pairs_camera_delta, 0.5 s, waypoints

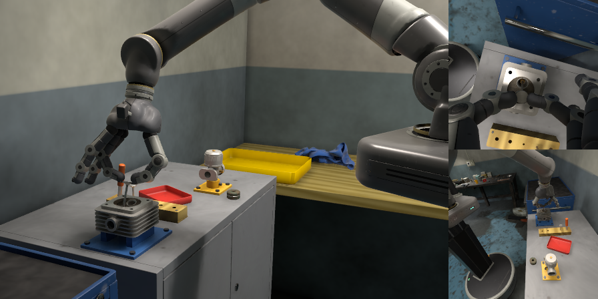R -208 67 1039, -14 99 -7, -98 -12 18, 14, tips 0 -22 159, 30 95 176, 0 16 160, -30 95 176. Camera 436, 2 -97 -22

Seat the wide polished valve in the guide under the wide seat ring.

position x=-2 y=+13 z=-1 grip=-14 thumb thumb_x=+0 thumb_y=+10 thumb_z=-6 index index_x=+0 index_y=+1 index_z=+0 middle middle_x=+0 middle_y=-16 middle_z=-10 ring ring_x=+0 ring_y=+0 ring_z=+0
